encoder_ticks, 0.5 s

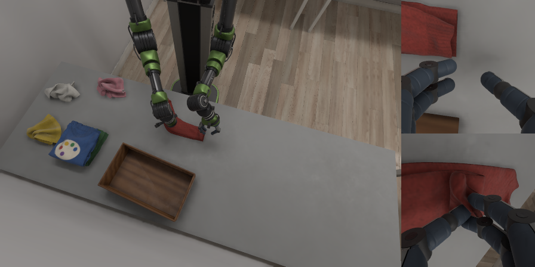R joints -28 20 61 9 -78 162, 451 -13 826, -48 -32 -82, -53 -64 56, 0, tips 0 -6 145, 12 8 148, -12 -2 144. L joints -7 2 94 -41 -90 -84, 514 241 882, 18 -1 -98, 4 100 0, 26, tips 0 22 146, 12 -21 147, -12 -21 147. Torso joints 738. Base. Camera 870 273 1835, -33 -7 -94, -23 97 1
1728,2277,2740,2154,1165,3886,0,0,-6,145,12,8,148,-12,-2,144,1966,2065,3121,1585,1029,1097,26,0,22,146,12,-21,147,-12,-21,147,738,0,0,2048

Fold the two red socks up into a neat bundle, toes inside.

1733,2275,2740,2154,1166,3882,0,0,10,136,12,-9,139,-12,-8,140,1966,2065,3121,1585,1029,1097,26,0,23,146,12,-21,147,-12,-21,147,738,0,0,2048
